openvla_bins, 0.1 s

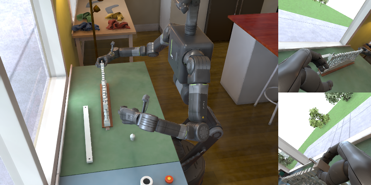R -267 -196 1814, 13 65 -75, -99 6 -12, 19, tips 17 30 124, 21 65 125, 7 65 125, -10 43 56, -22 42 51. L -46 86 1260, 9 -11 99, 99 6 -8, 30, tips 15 -25 124, 23 -69 125, 6 -69 125, -10 -40 66, -21 -39 59. Base. Camera 1893, 0 -80 -59

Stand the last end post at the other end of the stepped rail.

128 127 128 128 128 128 56 128 128 128 128 130 128 128 129 128 128 128 128 128 128 128 128 128 128 128 128 128 78 128 128 128 128 128 128 128 128 128 128 128 128 128 128 128 128 128 128
